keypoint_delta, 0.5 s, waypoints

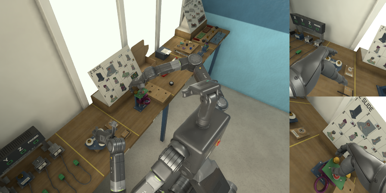R -80 970 918, 0 100 0, -94 0 33, 46, tips 15 16 125, 23 77 126, 6 78 126, -9 41 66, -21 39 60. L -248 931 578, 4 64 76, 100 0 -5, 96, tips 15 12 123, 21 -106 124, 4 -106 125, -13 -107 122, -28 -104 102. Base. Camera 1145, -1 74 67, 100 2 0

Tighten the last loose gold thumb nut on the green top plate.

R473499499493501502507501498t500500500i500501500m500500500r500500500l500500500 L501500500499500500499499500 B500500500
